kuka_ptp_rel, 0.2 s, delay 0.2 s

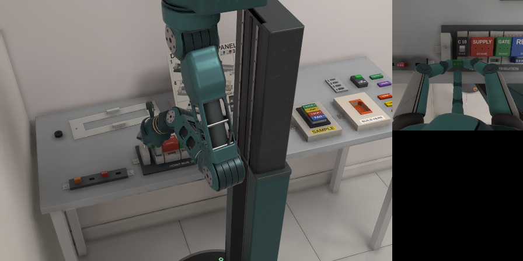R joints 81 -35 128 36 -48 108, 154 -225 102, 0 -41 -91, -86 46 -21, 19, tips 0 -19 153, 18 10 153, -12 7 151. Torso joints 834. Base. Camera 351 966 1159, -21 -74 -64, -96 29 -2

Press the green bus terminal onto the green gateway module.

PTP_REL {A1 -0.70, A2 0.03, A3 -0.04, A4 -0.63, A5 0.40, A6 0.78}
GRIP(3.8)
SET_base({forward -39.5, left 0.0, turn_left 0.00})
